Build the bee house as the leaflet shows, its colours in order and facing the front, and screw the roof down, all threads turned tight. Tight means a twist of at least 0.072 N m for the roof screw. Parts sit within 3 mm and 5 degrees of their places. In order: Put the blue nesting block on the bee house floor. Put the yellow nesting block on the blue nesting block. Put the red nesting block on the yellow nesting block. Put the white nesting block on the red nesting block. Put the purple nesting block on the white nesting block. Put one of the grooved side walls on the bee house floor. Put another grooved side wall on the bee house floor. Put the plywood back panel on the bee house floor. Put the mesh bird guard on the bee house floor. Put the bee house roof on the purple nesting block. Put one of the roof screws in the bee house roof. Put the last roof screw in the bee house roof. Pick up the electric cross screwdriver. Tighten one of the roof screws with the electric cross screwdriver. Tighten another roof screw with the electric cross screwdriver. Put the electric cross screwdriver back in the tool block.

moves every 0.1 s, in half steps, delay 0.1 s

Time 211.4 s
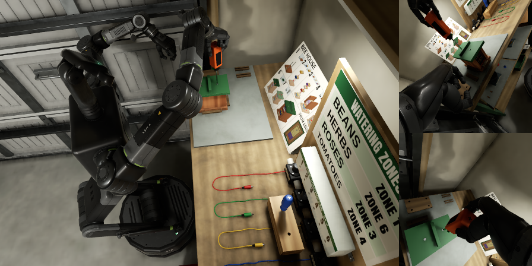C554 R504666475499600501573500568036t520519624i523571625m505569625r490543556l478542551e478637381 L445703512511599494413512547010t518471606i518436608m506457574r490460566l479461559e348682519

R499474494
R499454489t499533490m500486495
R503450457500508500500
R510462422500514500500
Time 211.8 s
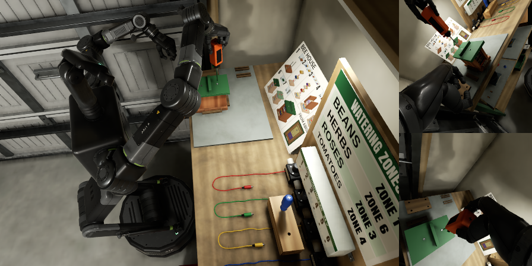C554 R505661475499600501574500568036t517520624i523571625m506570625r490543556l478542551e477636382 L445703512511599494413512547010t518471606i518436608m506457574r490460566l479461559e348682519

R518478392500520500500
R520490381502522501500
R519498378500522503500
R520498381499522502500
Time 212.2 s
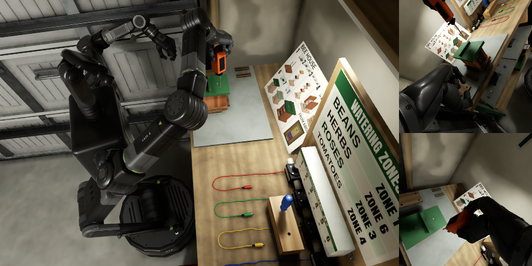C554 R508658454499600502582500557036t516519624i523570625m506570626r490543556l478542551e483631365 L445703512511599494413512547010t518471606i518436608m506457574r490460566l479461559e348682519

R518500382499522502500
R518498382499524502500
R520498381499524502500
R519498378499522502500e497496406
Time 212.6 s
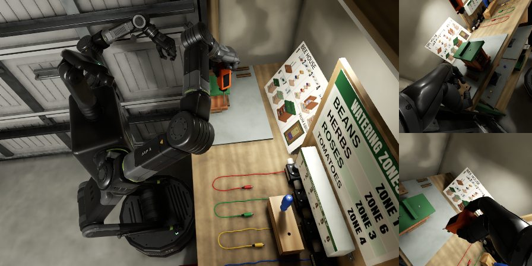C554 R512658432499600502590501543036t516519624i523570625m506570626r490543556l478542551e487630345 L445703512511599494413512547010t518471606i518436608m506457574r490460566l479461559e348682519

R518498380499522502500
R520498381499522502500t500533490i499484496m500485494
R518500382499522502500
R521500382499520502500
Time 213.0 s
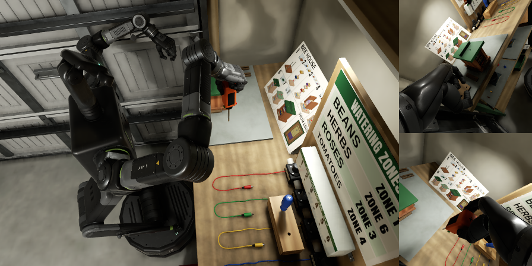C554 R516659408498600502596501529036t515519624i524570625m506571626r490543556l478542551e486630326 L445703512511599494413512547010t518471606i518436608m506457574r490460566l479461559e348682519

R521500382500518500500
R521500382500514500500e477524413
R523502383499510502500t504533490i498485496m499483494e473528415
R524504382499506502500e471534417
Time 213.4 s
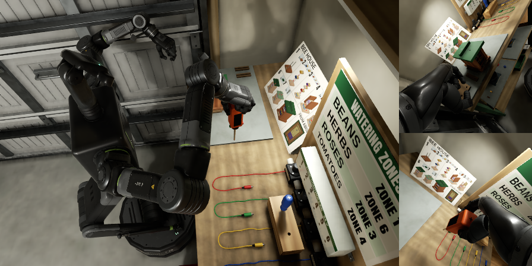C554 R520660385498600502598501518036t513520624i524570625m507571626r490543556l478542551e483635308 L445703512511599494413512547010t518471606i518436608m506457574r490460566l479461559e348682519

R526506383
R526504383
R526506383t505533490
R528506383
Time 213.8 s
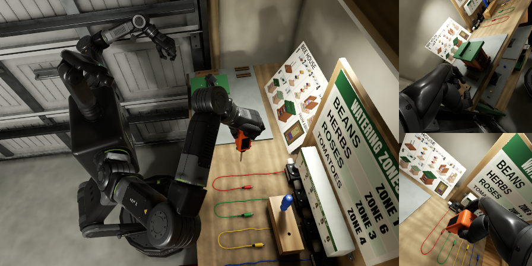C554 R525661363498600502599502517036t513520624i524570625m506571626r490543556l478542551e477643291 L445703512511599494413512547010t518471606i518436608m506457574r490460566l479461559e348682519

R527506384
R526506386
R526506386e463540453
R526506386e464538459
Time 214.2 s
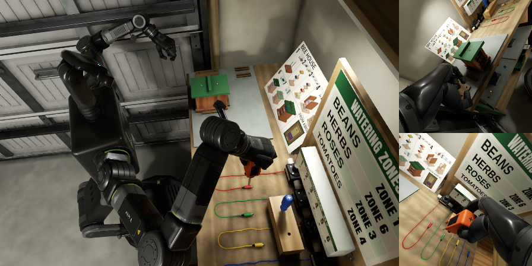C554 R530663340498600502599502517036t514519624i524570625m506571626r490543556l478542551e471654279 L445703512511599494413512547010t518471606i518436608m506457574r490460566l479461559e348682519

R528506387e467532467
R532510388
R548514400
R567522415
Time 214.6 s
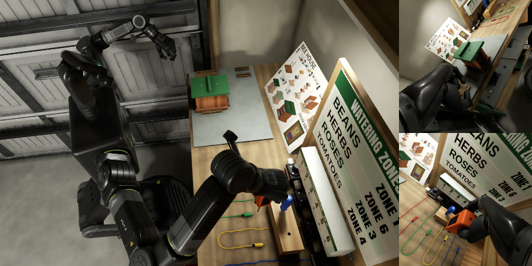C554 R536665317498600502599502517036t514519624i524570625m506571626r490543556l478542551e464661272 L445703512511599494413512547010t518471606i518436608m506457574r490460566l479461559e348682519

R587530444
R600536469
R596546491t505534490
R581550500
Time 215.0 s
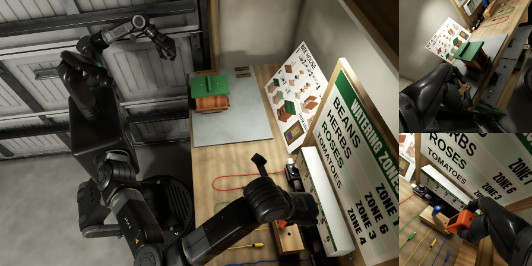C554 R553672306497600502599502517036t514519624i524570625m506571626r490543556l478542551e467661274 L445703512511599494413512547010t518471606i518436608m506457574r490460566l479461559e348682519

R549550503
R520542503
R502526501
hold
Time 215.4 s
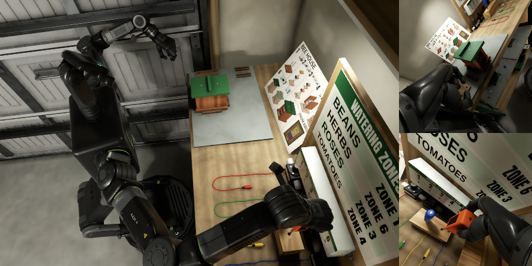C554 R562682306497600502599502517036t516520625i524570625m506571626r490543556l478542551e471662277 L445703512511599494413512547010t518471606i518436608m506457574r490460566l479461559e348682519

hold
hold
hold
R500496503
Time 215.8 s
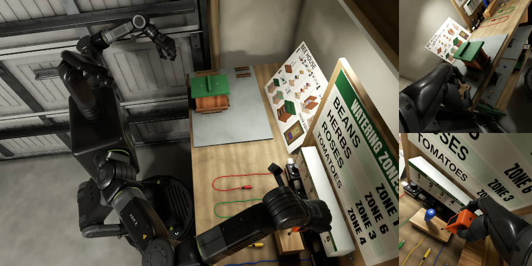C554 R561682306498600502599502517036t516520625i524570625m506571626r490543556l478542551e471663277 L445703512511599494413512547010t518471606i518436608m506457574r490460566l479461559e348682519

R500496503
R501496506
R501496506
hold
hold
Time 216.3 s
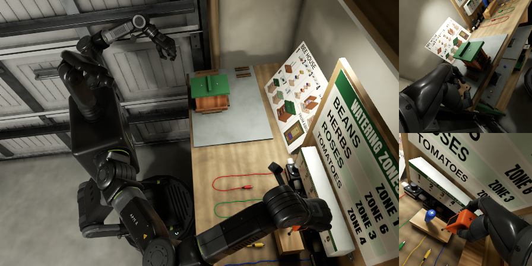C554 R562682307498600502599502517036t516520625i524570625m506571626r490543556l478542551e471663277 L445703512511599494413512547010t518471606i518436608m506457574r490460566l479461559e348682519

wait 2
R499498502500502500500
R499498502500504500500
R499500502500504500500
R500500500500504500500
R500500500500504500500
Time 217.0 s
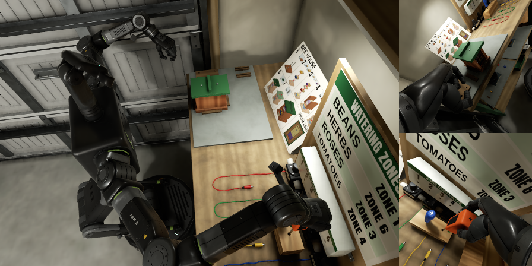C554 R562683307498600502599502515036t516520625i524570625m506571626r490543556l478542551e471663277 L445703512511599494413512547010t518471606i518436608m506457574r490460566l479461559e348682519

R499498502500504500500
R499498502500504500500
R499498502500504500500
R500500500499504502500
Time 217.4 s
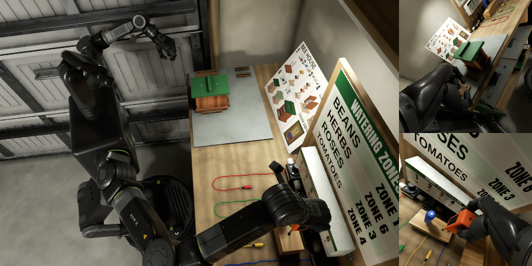C554 R562683307498600502599502512036t516520625i524570625m506571626r490543556l478542551e471663277 L445703512511599494413512547010t518471606i518436608m506457574r490460566l479461559e348682519

R500500500497504500500
R499502502498504499500
R499502502t502533489m499483493
R499504502500502500500
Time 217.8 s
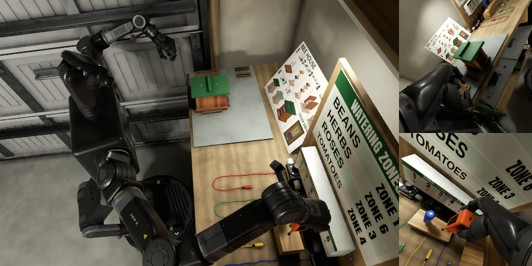C554 R562684307498600501600502509036t516520625i524570625m506571626r490543556l478542551e471663277 L445703512511599494413512547010t518471606i518436608m506457574r490460566l479461559e348682519

R500506500
R500508500
R500508500
hold
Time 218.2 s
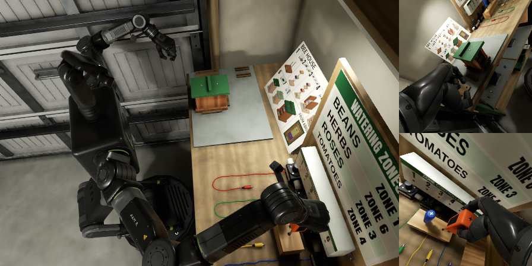C554 R562686307498600501600502508036t515520624i524570625m506571625r490543556l478542551e471664276 L445703512511599494413512547010t518471606i518436608m506457574r490460566l479461559e348682519

hold
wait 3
R497496500
hold
R498496499
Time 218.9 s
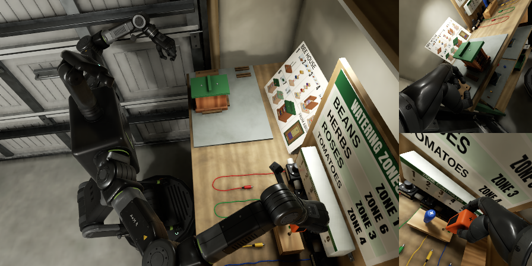C554 R562687307498600501600502508036t515520624i524570625m506571625r490543556l478542551e471664276 L445703512511599494413512547010t518471606i518436608m506457574r490460566l479461559e348682519

hold
hold
R499498502e496492499
R499512502
